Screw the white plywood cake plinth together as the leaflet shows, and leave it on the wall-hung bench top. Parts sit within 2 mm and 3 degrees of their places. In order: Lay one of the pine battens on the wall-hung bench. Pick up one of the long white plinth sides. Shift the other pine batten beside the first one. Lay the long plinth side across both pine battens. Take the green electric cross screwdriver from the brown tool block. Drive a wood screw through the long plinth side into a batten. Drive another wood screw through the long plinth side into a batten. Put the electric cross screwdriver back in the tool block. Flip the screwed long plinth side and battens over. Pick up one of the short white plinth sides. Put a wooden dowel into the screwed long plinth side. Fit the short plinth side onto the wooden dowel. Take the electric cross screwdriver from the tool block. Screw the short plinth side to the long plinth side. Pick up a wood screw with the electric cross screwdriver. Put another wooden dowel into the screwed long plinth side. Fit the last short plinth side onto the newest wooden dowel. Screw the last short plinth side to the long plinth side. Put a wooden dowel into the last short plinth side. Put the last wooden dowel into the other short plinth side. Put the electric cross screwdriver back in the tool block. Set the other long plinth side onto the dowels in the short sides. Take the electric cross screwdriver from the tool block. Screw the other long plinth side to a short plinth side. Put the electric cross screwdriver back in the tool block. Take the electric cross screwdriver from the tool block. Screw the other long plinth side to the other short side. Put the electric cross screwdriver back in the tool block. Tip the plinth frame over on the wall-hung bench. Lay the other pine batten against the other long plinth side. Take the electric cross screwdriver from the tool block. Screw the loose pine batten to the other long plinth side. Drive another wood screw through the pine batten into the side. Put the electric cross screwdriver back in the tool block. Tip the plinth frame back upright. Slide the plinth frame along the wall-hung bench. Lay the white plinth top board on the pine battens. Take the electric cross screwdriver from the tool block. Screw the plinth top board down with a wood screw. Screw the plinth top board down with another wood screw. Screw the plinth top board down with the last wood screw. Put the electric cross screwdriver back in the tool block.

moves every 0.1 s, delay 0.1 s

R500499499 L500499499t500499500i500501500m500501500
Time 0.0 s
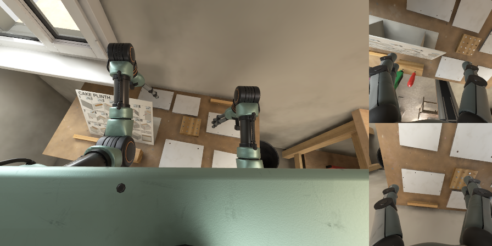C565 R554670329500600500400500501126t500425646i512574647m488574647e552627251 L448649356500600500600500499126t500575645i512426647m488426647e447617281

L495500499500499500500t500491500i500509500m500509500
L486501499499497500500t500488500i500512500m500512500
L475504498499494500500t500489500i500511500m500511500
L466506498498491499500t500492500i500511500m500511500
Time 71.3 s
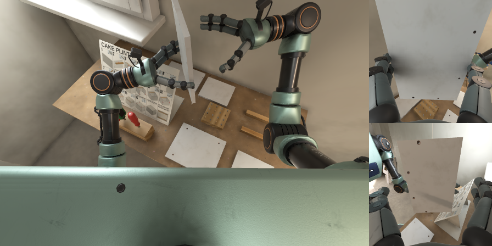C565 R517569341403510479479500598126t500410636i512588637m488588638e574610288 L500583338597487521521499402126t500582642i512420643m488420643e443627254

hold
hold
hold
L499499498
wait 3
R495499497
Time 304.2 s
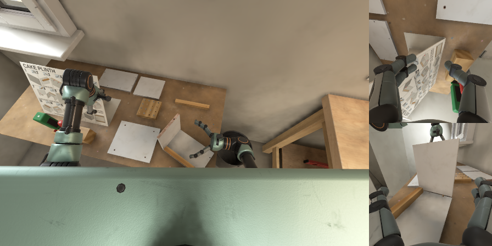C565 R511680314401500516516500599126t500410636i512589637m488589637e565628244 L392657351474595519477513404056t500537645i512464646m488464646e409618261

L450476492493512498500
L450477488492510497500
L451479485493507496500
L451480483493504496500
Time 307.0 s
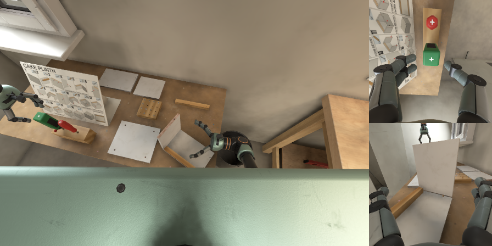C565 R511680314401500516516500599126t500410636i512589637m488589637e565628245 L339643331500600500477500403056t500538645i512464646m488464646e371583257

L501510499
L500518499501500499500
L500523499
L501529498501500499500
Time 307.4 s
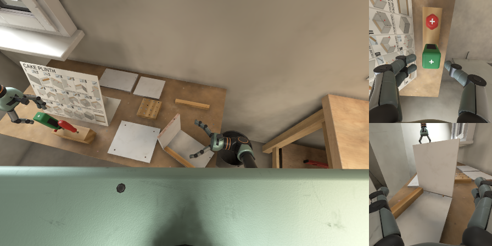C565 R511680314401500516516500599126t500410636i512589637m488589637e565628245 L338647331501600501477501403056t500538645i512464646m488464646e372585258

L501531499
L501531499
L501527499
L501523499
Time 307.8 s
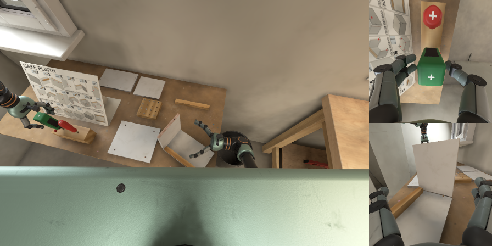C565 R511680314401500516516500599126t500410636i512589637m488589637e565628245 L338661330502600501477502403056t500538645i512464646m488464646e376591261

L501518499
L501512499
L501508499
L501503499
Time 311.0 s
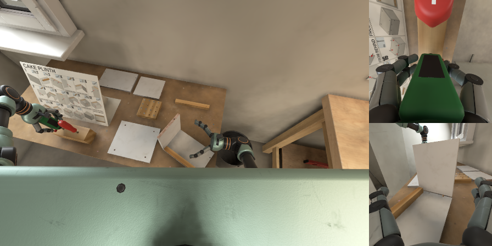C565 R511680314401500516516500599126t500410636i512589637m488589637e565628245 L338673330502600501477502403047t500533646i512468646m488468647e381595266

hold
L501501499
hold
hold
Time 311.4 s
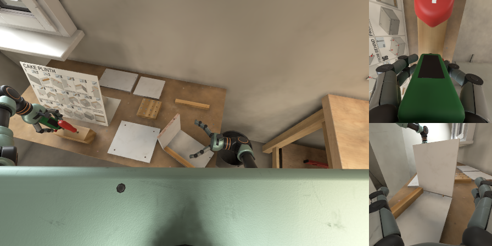C565 R511680314401500516516500599126t500410636i512589637m488589637e565628245 L338673331501600501477502403047t500533646i512468646m488468647e381595266

L502502498
hold
hold
hold
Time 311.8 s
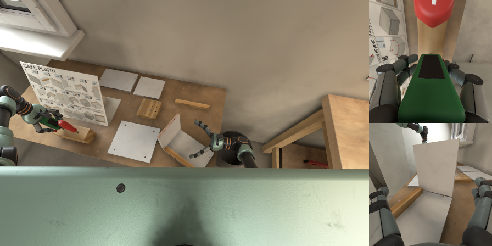C565 R511680314401500516516500599126t500410636i512589637m488589637e565628245 L338673331501600502477502403047t500533646i512468646m488468647e381595266

hold
hold
Lt500497499m500502499
Lt500494499m500506499
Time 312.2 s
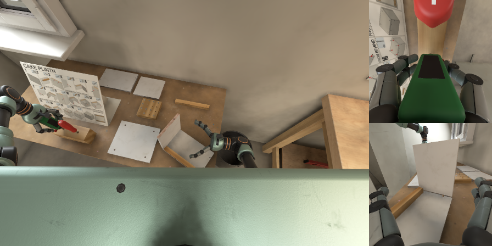C565 R511680314401500516516500599126t500410636i512589637m488589637e565628245 L338673331501600502477502403047t500533646i512468646m488468647e381595266

Lt500494500m500505500
Lt500495500m500504500
Lt500498500i500503500m500501500
Lt500480493i500517496m500515496
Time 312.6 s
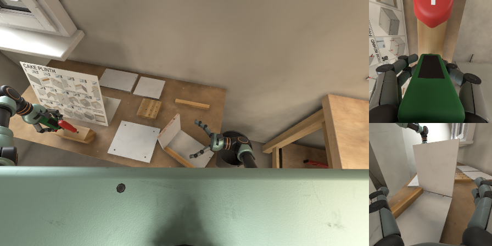C565 R511680314401500516516500599126t500410636i512589637m488589637e565628245 L338673331501600501477502403041t500528646i512468646m488472647e381595266

Lt500465483i500529491m500528490
Lt500458475i500532488m500535485
Lt500459476i500530488
Lt500457475i500532487m500536484
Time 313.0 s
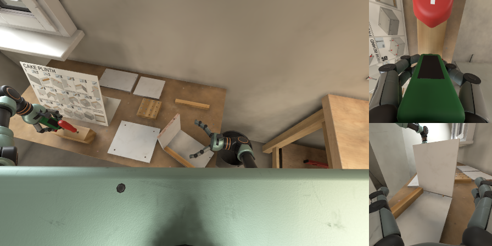C565 R511680314401500516516500599126t500410636i512589637m488589637e565628245 L338673330501600501477501403035t500526645i512473646m488474646e381595266

hold
hold
hold
hold
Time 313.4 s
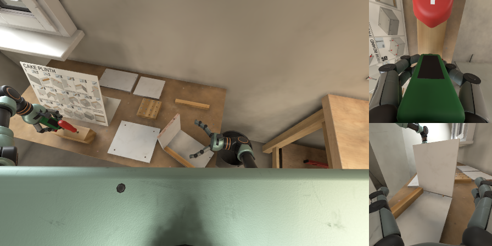C565 R511680314401500516516500599126t500410636i512589637m488589637e565628245 L338673330501600501477501403035t500526645i512473646m488474646e381595266

hold
hold
hold
hold
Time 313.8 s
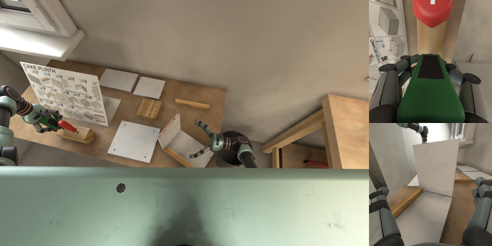C565 R511680314401500516516500599126t500410636i512589637m488589637e565628245 L338673330501600501477501403035t500526645i512473646m488474646e381595266

hold
hold
hold
hold
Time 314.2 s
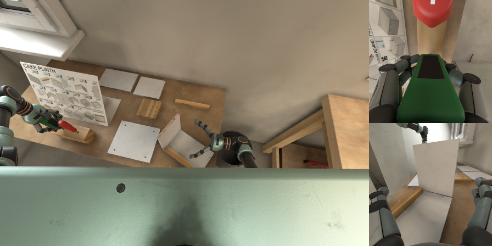C565 R511680314401500516516500599126t500410636i512589637m488589637e565628245 L338673330501600501477501403035t500526645i512473646m488474646e381595266

hold
hold
hold
hold
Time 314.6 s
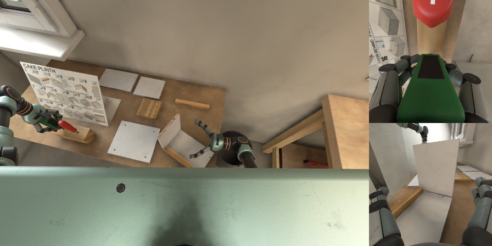C565 R511680314401500516516500599126t500410636i512589637m488589637e565628245 L338673330501600501477501403035t500526645i512473646m488474646e381595266

L501491499
L500482499
L500468500
L502458500501501500500
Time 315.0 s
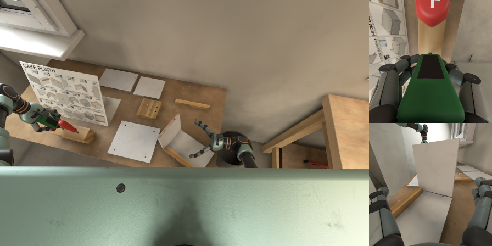C565 R511680314401500516516500599126t500410636i512589637m488589637e565628244 L338670330502600501477501403035t500526645i512473646m488474646e380594264

L509452503501503499500
L517455509502505497500
L530466518504508494500
L540475523504512493500
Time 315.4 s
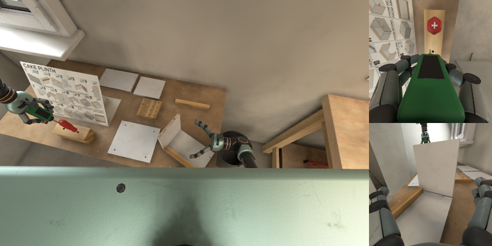C565 R511680314401500516516500599126t500410636i512589637m488589637e565628245 L343652333504600503472504404035t500526645i512473646m488474646e375589260

L545481524504514493500
L546481524505514493500
L546480523506514494500
L545479521506515495500
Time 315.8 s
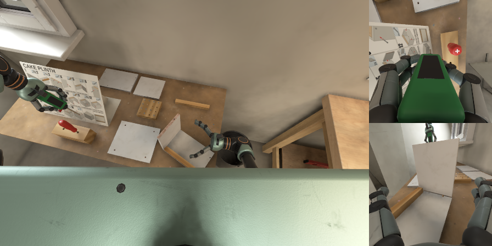C565 R511680314401500516516500599126t500410636i512589637m488589637e565628244 L362644344515599507455514412035t500526645i512473646m488474646e377591263

L547478521507516495500
L546477521507516495500
L545476521508516496500
L546475521508516497500
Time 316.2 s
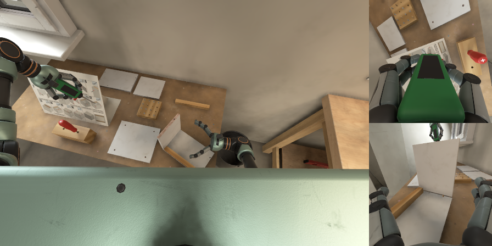C565 R511680314401500516516500599126t500410636i512589637m488589637e565628244 L381636354524596512437525426035t500526645i512473646m488474646e382595269

L545475520508515498500
L545474520509516498500
L543474521510516499500
L543474522511515500500
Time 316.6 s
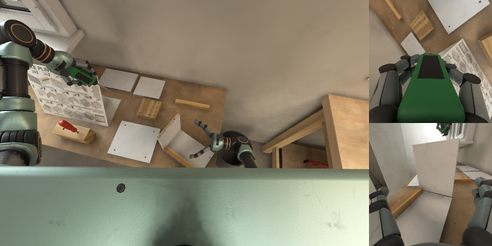C565 R511680314401500516516500599126t500410636i512589637m488589637e565628244 L400626363531593518423535447035t500526645i512473646m488474646e390598277

L543474523511514501500
L542474524510513502500
L542476526509513503500
L543479528508512505500
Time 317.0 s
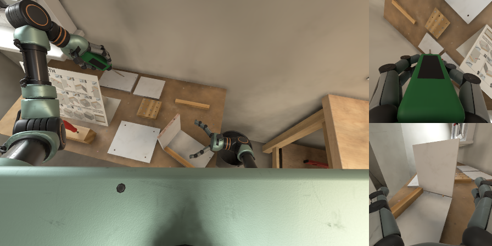C565 R511680314401500516516500599126t500410636i512589637m488589637e565628244 L418616374533591525414540469035t500526645i512473646m488474646e402600287

L544488527504512508500i500531488
L544498525500511511500
L540514515496510512500
L536527506493510512500
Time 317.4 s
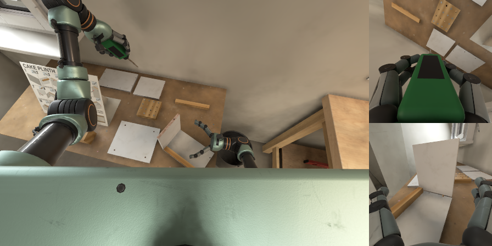C565 R511680314401500516516500599126t500410636i512589637m488589637e565628244 L435613385526594523405530487035t500526645i512473646m488474646e422597301

L531539497492511512500
L526543492492511511500
L523546489493511509500
L523545488495511508500
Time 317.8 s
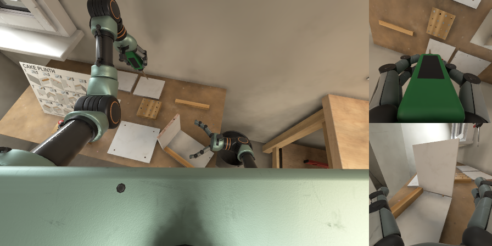C565 R510680314401500516516500599126t500410636i512589637m488589637e565628244 L448631384513599508401513500035t500526645i512473646m488474646e439597304

L521542487497511507500
L520538486497511506500
L516531488498509504500
L513524490499507503500
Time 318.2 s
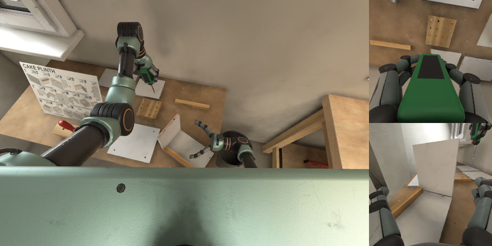C565 R510680314401500516516500599126t500410636i512589637m488589637e564628244 L456649379504600501401503516035t500526645i512473646m488474646e448601300

L508515492500505502500
L506510494499504501500
L503504497500502501500
hold
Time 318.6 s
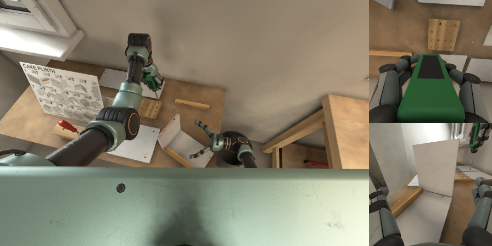C565 R510680314401500516516500599126t500410636i512589637m488589637e564628244 L460656377501600499403501523035t500526645i512473646m488474646e452603298

hold
hold
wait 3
L499498498
L498498498
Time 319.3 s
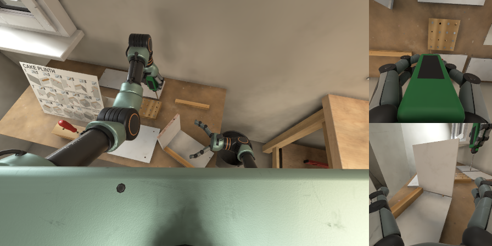C565 R510680314401500516516500599126t500410636i512589637m488589637e564628244 L460656377501600500403501523035t500526645i512473646m488474646e452603298

hold
hold
hold
L500501499t500458476m500537483
L500505499499500500500
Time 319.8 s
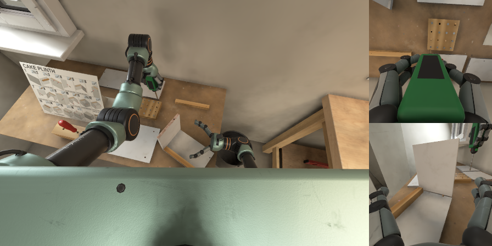C565 R510680314401500516516500599126t500410636i512589637m488589637e564628244 L459657377501600500403501523035t500526645i512473646m488474646e452603297

L499509499499500501500
L498512499
L499511499
L499509499500500500500
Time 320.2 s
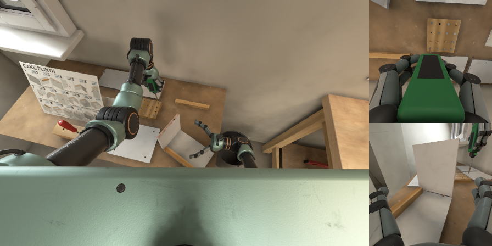C565 R510680314401500516516500599126t500410636i512589637m488589637e564628244 L459662377500600498403500523035t500526645i512473646m488474646e451602298

L500505499
L500503498
hold
L500499498
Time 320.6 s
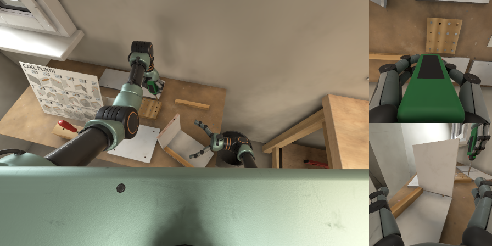C565 R510680314401500516516500599126t500410636i512589637m488589637e564628244 L459665377500600498403500523035t500526645i512473646m488474646e451602298

hold
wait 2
L500499499
hold
L499500499
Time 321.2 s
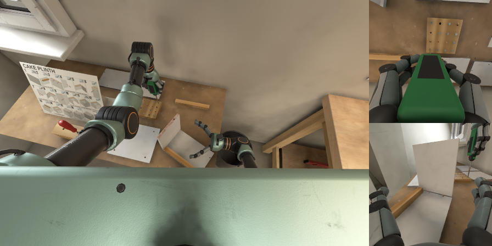C565 R510680314401500516516500599126t500410636i512589637m488589637e564628244 L459665377500600498403500523035t500526645i512473646m488474646e451602298

L499500499500501500500
L500500498500508500500
L500501498500515500500
L500500499500519500500
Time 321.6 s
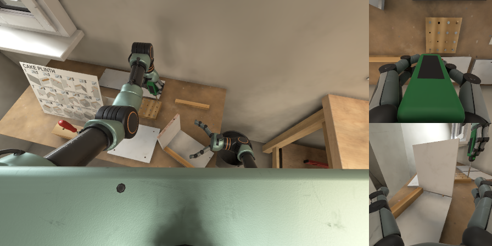C565 R510680314401500516516500599126t500410636i512589637m488589637e564628244 L459666377500600498405500530035t500526645i512473646m488474646e451602299

L499500499500520500500
L499500498500519500500
L499500498500519500500
L499500499500519500500
